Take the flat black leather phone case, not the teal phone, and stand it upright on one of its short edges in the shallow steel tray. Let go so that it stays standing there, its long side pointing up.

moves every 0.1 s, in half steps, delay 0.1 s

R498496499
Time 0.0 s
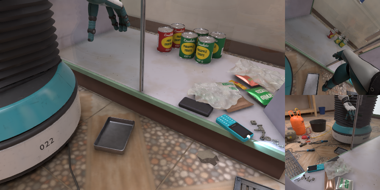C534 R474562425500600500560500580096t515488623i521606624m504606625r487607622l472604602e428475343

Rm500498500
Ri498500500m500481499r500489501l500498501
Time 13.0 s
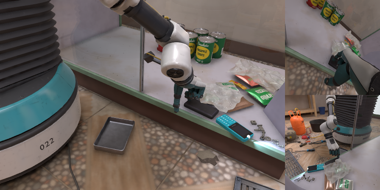C534 R537615409500600500565500576044t515506625i515587625m506544574r490540566l478539559e470506383

R499502502
R499502502
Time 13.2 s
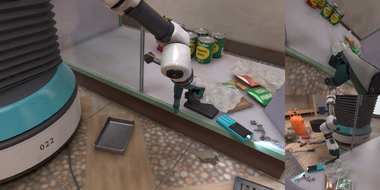C534 R537616409500600500566500576044t515506625i515587625m506544574r490540566l478539559e470506384

R497494501
hold
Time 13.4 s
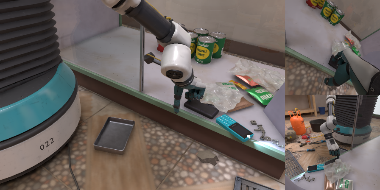C534 R537616409501600500566499576043t515506625i515586625m506544574r490540566l478539559e471506384

R498494499
hold
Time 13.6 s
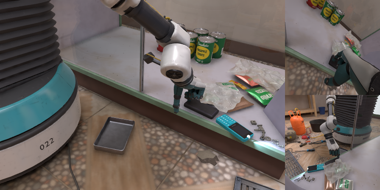C534 R537616409500600500565500576044t515506625i515587625m506544574r490540566l478539559e470506384

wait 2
R497496501
hold
R497498501
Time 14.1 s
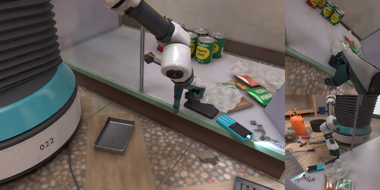C534 R537616409500600500565500576044t515506625i515587625m506544574r490540566l478539559e470506384

hold
hold
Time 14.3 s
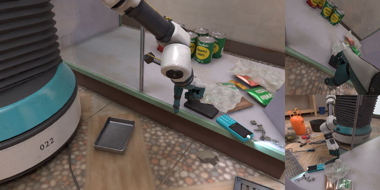C534 R537616409500600500565500576044t515506625i515587625m506544574r490540566l478539559e470506384

hold
R491496504
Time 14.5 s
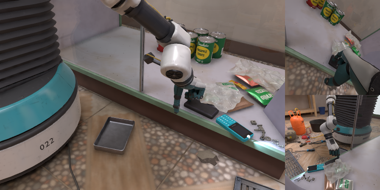C534 R537616409500600500566500576044t515506625i515587625m506544574r490540566l478539559e470506384

R484496507
R474496513
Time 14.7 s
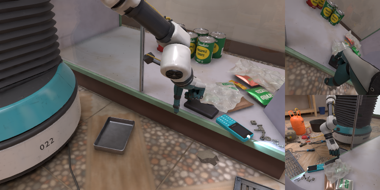C534 R535616409500600500565500576044t515506625i515588625m506544574r490540566l478539559e469507383

R467496518i500500501
R463496521
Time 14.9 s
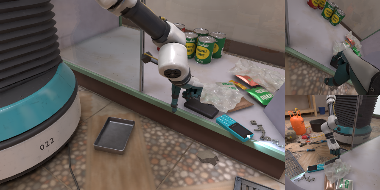C534 R532616411500600500565500576044t515506625i515588625m506544574r490540566l478539559e466507381

R467496518
R473496515i500499500
